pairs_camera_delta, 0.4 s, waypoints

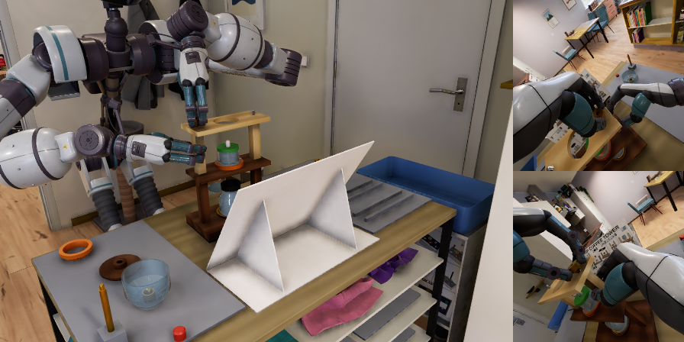R -158 -58 1061, 82 1 57, 54 30 -79, 18, tips 21 40 153, 28 77 154, 6 78 154. L -154 -136 1036, 5 92 39, -29 -36 89, 20, tips 22 -39 152, 34 -79 154, 8 -79 154. Base. Camera 588, -3 -93 -38

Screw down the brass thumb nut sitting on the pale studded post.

R: position x=+0 y=+1 z=-1 rotation rx=-0.2 ry=-0.2 rz=+0.1 grip=-15 thumb thumb_x=+3 thumb_y=+34 thumb_z=-14 index index_x=+1 index_y=-25 index_z=-10 middle middle_x=+0 middle_y=-11 middle_z=-5 | L: position x=+2 y=+1 z=-2 rotation rx=+1.4 ry=+39.9 rz=+17.5 grip=-14 thumb thumb_x=+0 thumb_y=-18 thumb_z=-5 index index_x=-2 index_y=+10 index_z=-3 middle middle_x=+0 middle_y=+8 middle_z=-3 | base forward=+0 left=+0 turn_left=+0.0
